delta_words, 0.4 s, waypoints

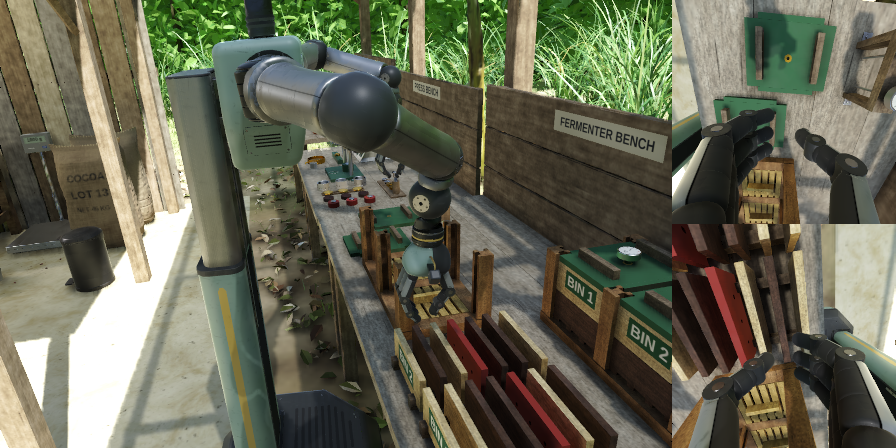R 132 532 827, -6 100 0, -100 -6 -7, 21, tips 0 -20 145, 23 18 146, 0 18 146, -23 18 147. L 159 472 1609, 0 100 1, 99 0 16, 24, tips 0 22 145, 23 -20 147, 0 -20 147, -23 -20 147. Base. Camera 690, -3 38 93, 100 8 0

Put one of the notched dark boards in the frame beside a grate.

R left 1 down 47 near 9 ccw 5 open 1t500500500i500499500m500500500r500500500 L right 0 tipaway 0 close 1t500500500i500499500m500499500r500499500 B500500500
